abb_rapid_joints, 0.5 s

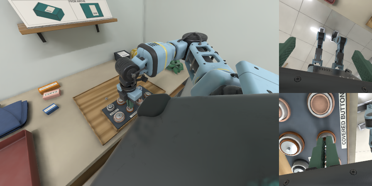R joints 136 73 -107 136 -90 84 -17, 367 -299 53, 2 1 -100, -98 17 -1, 5. L joints 156 34 -78 115 130 -104 89, 342 123 320, 0 0 -100, 0 -100 0, 110. Torso joints 335. Base. Head -60 45. Camera 176 -69 438, 36 -61 -71, -86 -51 0
T_ROB_R: MoveAbsJ [135.6,72.6,-106.6,136.5,-90.3,83.8,-16.8], vmax, fine, tool0;
T_ROB_R: g_MoveTo 4.8;
T_ROB_L: MoveAbsJ [155.8,34.3,-78.0,114.8,129.7,-104.0,88.7], vmax, fine, tool0;
T_ROB_L: g_MoveTo 110.0;
Set_torso [335.2];
Set_base [0.0,0.0,0.0];
Set_head [-59.5,45.3];

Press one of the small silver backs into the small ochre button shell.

T_ROB_R: MoveAbsJ [136.2,72.7,-105.4,136.7,-88.5,85.3,-16.6], vmax, fine, tool0;
T_ROB_R: g_MoveTo 0.0;
T_ROB_L: MoveAbsJ [155.9,34.3,-77.9,114.8,129.7,-104.1,88.7], vmax, fine, tool0;
Set_base [0.1,0.0,0.0];
Set_head [-59.5,45.2];
